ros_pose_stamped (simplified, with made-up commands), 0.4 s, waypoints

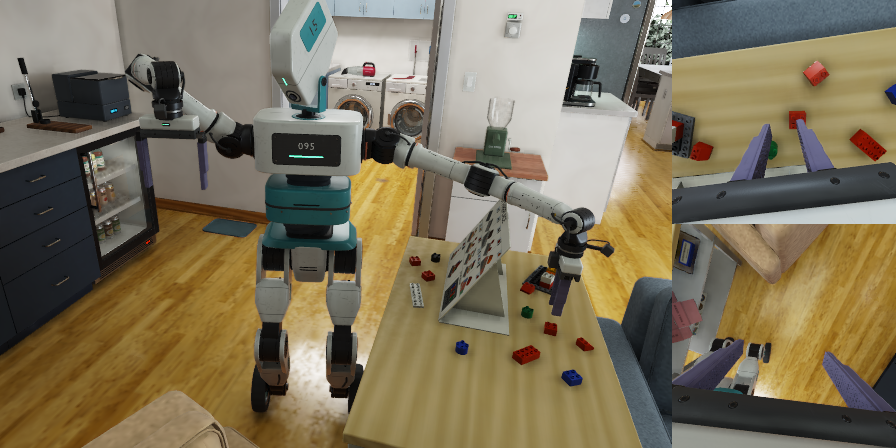R 407 -303 394, 0 0 -100, 0 -100 0, 128. L 398 711 69, 0 0 -100, 97 -23 0, 41. Base. Camera 1542 114 812, -91 -1 -41, -3 100 3
right_pose: {position: {x: 0.4067, y: -0.3032, z: 0.3937}, orientation: {x: 1.000, y: -0.001, z: 0.001, w: 0.000}}
right_gripper: {position: 0.1280}
left_pose: {position: {x: 0.3979, y: 0.7114, z: 0.0694}, orientation: {x: -0.784, y: -0.620, z: 0.003, w: 0.001}}
left_gripper: {position: 0.0407}
base: {forward: 0.0000, left: 0.0000, turn_left: 0.000}

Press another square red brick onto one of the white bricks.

right_pose: {position: {x: 0.4078, y: -0.3026, z: 0.3932}, orientation: {x: 1.000, y: -0.001, z: 0.000, w: 0.000}}
left_pose: {position: {x: 0.4205, y: 0.7013, z: 0.0463}, orientation: {x: -0.824, y: -0.567, z: -0.001, w: 0.001}}
base: {forward: 0.0001, left: -0.0001, turn_left: 0.000}
